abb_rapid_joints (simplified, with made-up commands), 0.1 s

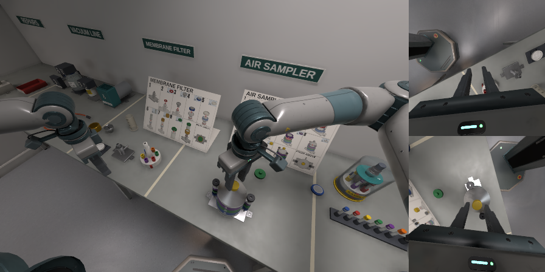R joints 89 25 -90 135 -92 90 69, 394 -62 196, 0 0 -100, -65 76 0, 44. L joints 111 78 -120 134 87 -81 -164, 405 398 178, 0 0 -100, 64 77 0, 31. Torso joints 751. Base. Camera 135 10 676, 68 7 -73, 11 -99 0
T_ROB_R: MoveAbsJ [88.7,25.1,-90.5,134.7,-91.8,90.2,69.2], v10, fine, tool0;
T_ROB_R: g_MoveTo 44.0;
T_ROB_L: MoveAbsJ [111.5,77.5,-119.7,134.0,87.2,-80.8,-164.4], v10, fine, tool0;
T_ROB_L: g_MoveTo 31.5;
Set_torso [750.7];
Set_base [0.0,0.0,0.0];

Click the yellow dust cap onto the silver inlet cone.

T_ROB_R: MoveAbsJ [89.1,25.0,-90.2,134.7,-91.1,90.3,69.3], v20, fine, tool0;
T_ROB_L: MoveAbsJ [111.5,77.5,-119.8,134.0,87.2,-80.7,-164.4], v10, fine, tool0;
Set_base [0.0,-0.1,0.0];
